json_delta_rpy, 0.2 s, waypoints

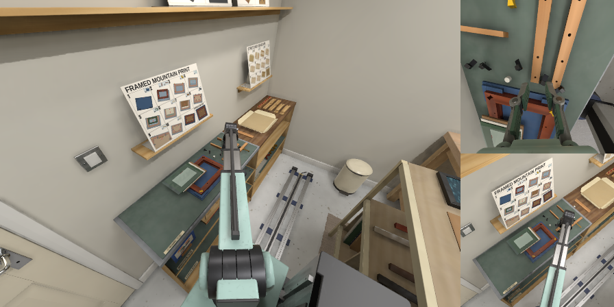R 499 -585 72, 18 2 -98, -97 -17 -18, 30. Base. Head -56 42. Camera 1 100 841, 41 -62 -67, -83 -55 0

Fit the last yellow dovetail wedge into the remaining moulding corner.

{"arm": {"position": {"x": 18.3, "y": -34.8, "z": -2.0}, "rotation": {"roll": -5.3, "pitch": -4.1, "yaw": 22.2}}, "base": {"forward": 0.0, "left": 0.1, "turn_left": 0.0}}
